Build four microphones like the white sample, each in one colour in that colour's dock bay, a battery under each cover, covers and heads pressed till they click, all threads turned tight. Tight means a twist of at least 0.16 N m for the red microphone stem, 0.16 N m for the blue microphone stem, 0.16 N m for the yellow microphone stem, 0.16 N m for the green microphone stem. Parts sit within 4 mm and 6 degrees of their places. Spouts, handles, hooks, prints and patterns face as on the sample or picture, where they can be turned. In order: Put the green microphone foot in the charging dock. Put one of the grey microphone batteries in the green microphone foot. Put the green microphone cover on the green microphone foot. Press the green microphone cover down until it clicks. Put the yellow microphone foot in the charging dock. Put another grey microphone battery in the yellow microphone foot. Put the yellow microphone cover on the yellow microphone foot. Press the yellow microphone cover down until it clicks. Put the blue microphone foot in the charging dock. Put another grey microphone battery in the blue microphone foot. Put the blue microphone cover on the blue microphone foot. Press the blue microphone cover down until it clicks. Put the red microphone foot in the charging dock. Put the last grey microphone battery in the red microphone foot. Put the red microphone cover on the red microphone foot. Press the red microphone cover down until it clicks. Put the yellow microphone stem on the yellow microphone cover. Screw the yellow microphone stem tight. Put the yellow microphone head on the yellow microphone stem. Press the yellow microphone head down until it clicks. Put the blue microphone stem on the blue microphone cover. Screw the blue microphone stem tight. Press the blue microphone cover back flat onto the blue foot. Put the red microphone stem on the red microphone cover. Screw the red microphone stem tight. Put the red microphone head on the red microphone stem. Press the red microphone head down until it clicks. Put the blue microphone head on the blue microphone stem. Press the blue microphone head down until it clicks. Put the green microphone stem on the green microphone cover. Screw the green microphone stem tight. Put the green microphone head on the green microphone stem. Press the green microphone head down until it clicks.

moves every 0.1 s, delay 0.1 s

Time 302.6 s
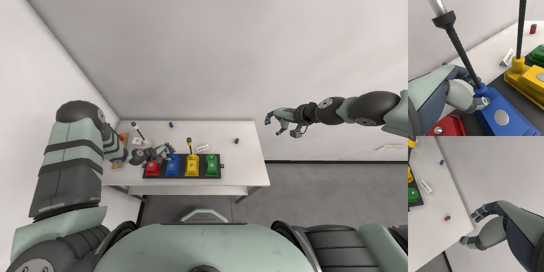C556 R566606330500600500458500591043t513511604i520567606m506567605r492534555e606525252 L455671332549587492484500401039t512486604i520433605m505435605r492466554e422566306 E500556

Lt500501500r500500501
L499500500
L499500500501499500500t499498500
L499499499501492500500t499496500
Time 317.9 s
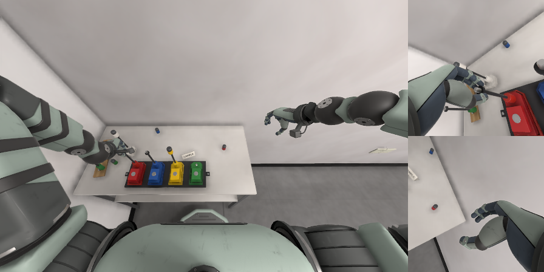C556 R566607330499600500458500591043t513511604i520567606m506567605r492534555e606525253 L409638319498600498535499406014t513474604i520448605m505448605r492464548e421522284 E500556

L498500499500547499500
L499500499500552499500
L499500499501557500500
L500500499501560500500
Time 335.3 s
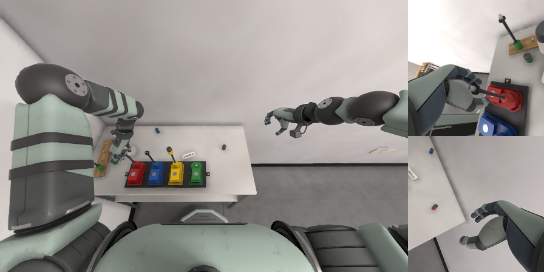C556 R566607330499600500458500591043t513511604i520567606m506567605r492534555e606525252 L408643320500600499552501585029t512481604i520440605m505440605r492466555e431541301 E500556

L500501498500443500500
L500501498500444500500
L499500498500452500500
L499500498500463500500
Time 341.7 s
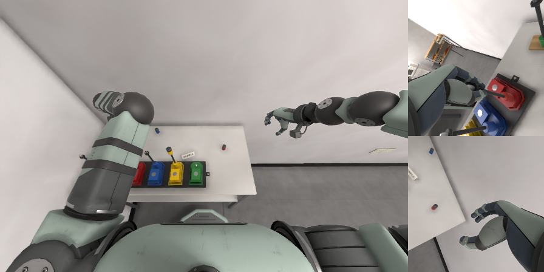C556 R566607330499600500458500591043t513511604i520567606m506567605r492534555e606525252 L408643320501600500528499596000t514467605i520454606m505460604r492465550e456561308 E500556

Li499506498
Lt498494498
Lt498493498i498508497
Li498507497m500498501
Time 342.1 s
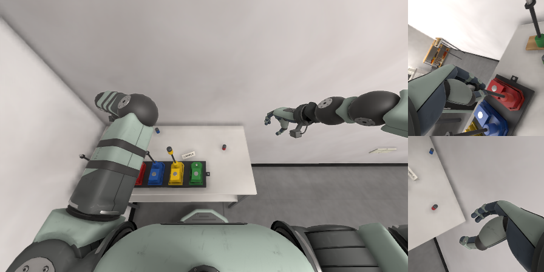C556 R566607330500600500458500591043t513511604i520567606m506567605r492534555e606525252 L409643320502600500530499595000t514468604i521454606m505460604r492465549e459562308 E500556

L500499498500497500500t499496499i499503499m500499501
L499499499500493500500t500501500i500499500m500499500
L499499499500484500500
L499500498500475500500t500501500i500499500m500498500
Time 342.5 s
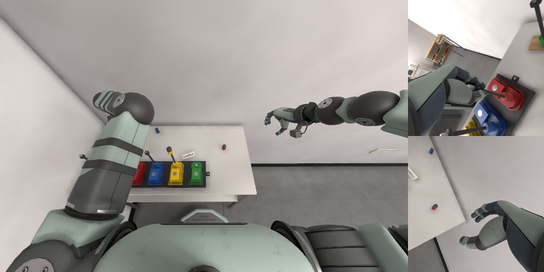C556 R566607330499600500458500591043t513511604i520567606m506567605r492534555e606525252 L408643320502600500523499597000t515468605i521453606m505460604r492465549e456562308 E500556

L498500498500463500500t500501500e437481496
L498500498500451501500t500502500i500498500m500497500
L499499499501443500500t500505499i499494499m500494500r500500501
L499499499500440500500t499509499i499492499m500488500r500501503
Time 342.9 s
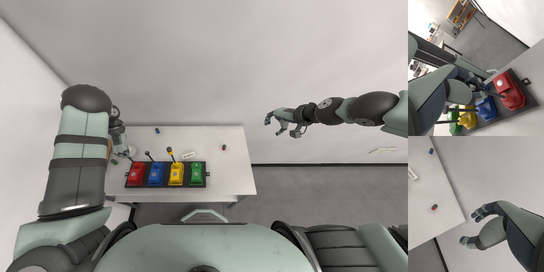C556 R566607330499600500458500591043t513511604i520567606m506567605r492534555e606525252 L409644320501600500466500594004t514471605i521452606m505458604r492465549e433555307 E500556

L499499499500440500500t499511500i499490500m500485501r500501504
L500499498500440500500t499512500i500490500m500485501r500501504
L501499498500441500500t499511500i500489500m500487501r500500503
L500499498500441500500t499509500i500491500m500490500r500500502
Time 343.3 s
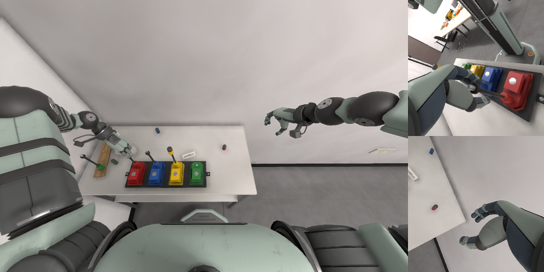C556 R566607330500600500458500591043t513511604i520567606m506567605r492534555e607525252 L409644321501600500407501536029t513482604i520441606m505441605r492466553e411549297 E500556

L500500498500441500500t499505500
L500500498500441500500t500501500i500498500r500500501
L500499499500441500500
L500499499500441500500
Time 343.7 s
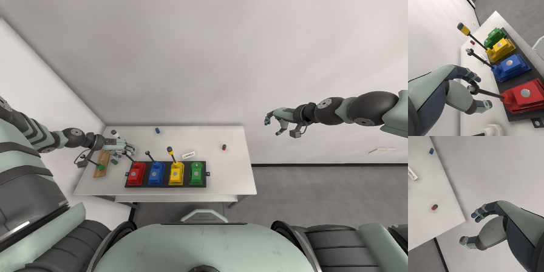C556 R566607330500600500458500591043t513511604i520567606m506567605r492534555e607525253 L409644320501600500411501454042t513488604i520434606m505434605r492466555e404539287 E500556

L500499499500448500500
L500499499500458501500
L496500500500468501500
L490503502500475500500
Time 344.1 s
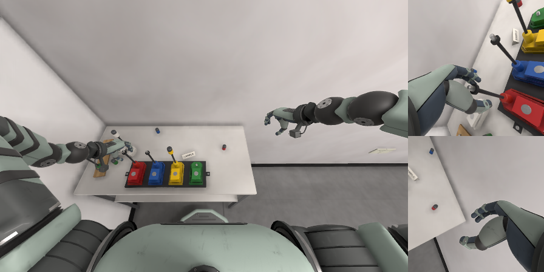C556 R566607331500600500458500591043t513511604i520567606m506567605r492534555e606525253 L409644320501600499461499408042t513488604i520434605m505434605r492466555e404532282 E500556

L484505501500477496500
L482508498499476492500
L483510494500474489500
L486512492501474487500
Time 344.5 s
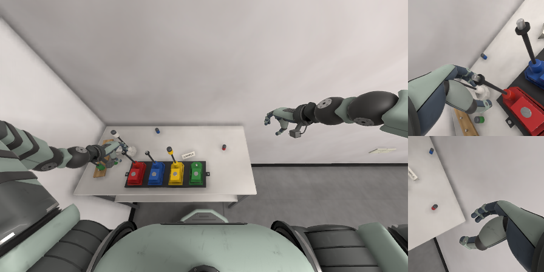C556 R566607330500600500458500591043t513511604i520567606m506567605r492534555e606525253 L403646320509600499495499400042t513488604i520434605m505433605r492466555e402533281 E500556

L491513490502474487500
L494514489503474488500
L499514489504473488500
L502515489505473488500
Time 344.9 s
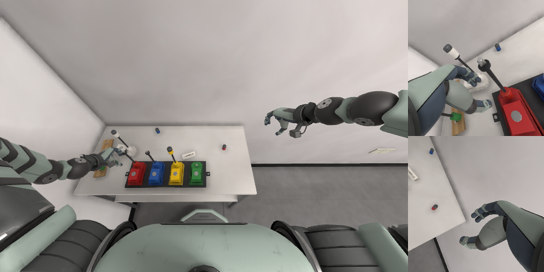C556 R566607330500600500458500591043t513511604i520567606m506567605r492534555e606525253 L400652317525596509533500406042t513488604i520434605m505433605r492466555e394539277 E500556

L504516490506474489500
L507517491508474490500
L510520496508476491500
L512525501506481493500
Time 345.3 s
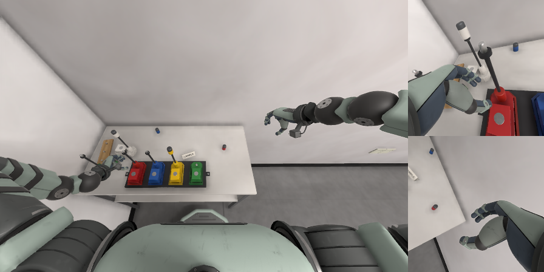C556 R566607331500600500458500591043t513511604i520567606m506567605r492534555e606525253 L403659314533590529566500425042t513488604i520434605m505433605r492466555e385550272 E500556

L512526507504488496500
L512526512
L510519511501499500500
hold
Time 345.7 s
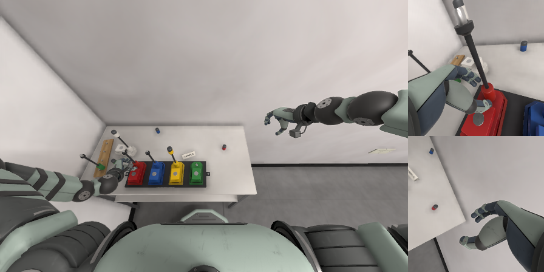C556 R566607331500600500458500591043t513511604i520567606m506567605r492534555e607525253 L408669319533587538576499435042t513488604i520434605m505433605r492466555e381567272 E500556

L502501500
hold
Lt500499500i500501500
L502499500t500495500i500504500m500503500
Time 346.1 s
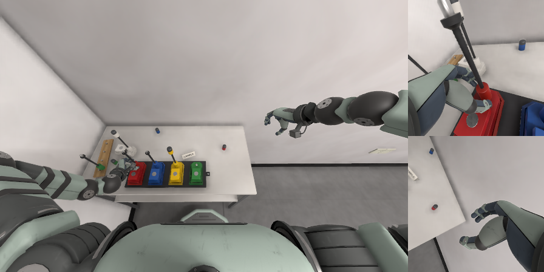C556 R566607330500600500458500591043t513511604i520567606m506567605r492534555e606525253 L408670319533587538576500435042t513488604i520434605m505433605r492466555e382569274 E500556

L503499501t500494500i500505500m500505500
L504499501i500505500
L502499500t500496500i500506500m500505500
Lt500496500i500506500m500505500
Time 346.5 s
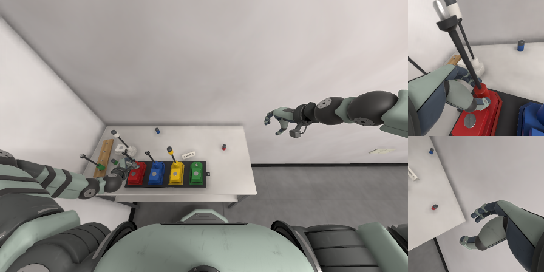C556 R566607331500600500458500591043t513511604i520567606m506567605r492534555e606525253 L409670320533587538576500435032t513482604i520439605m505438605r492466555e382569275 E500556

Li500506500
Lt500496500i500506500m500505500
Lt500496500i500501500m500505500
Lt500496500
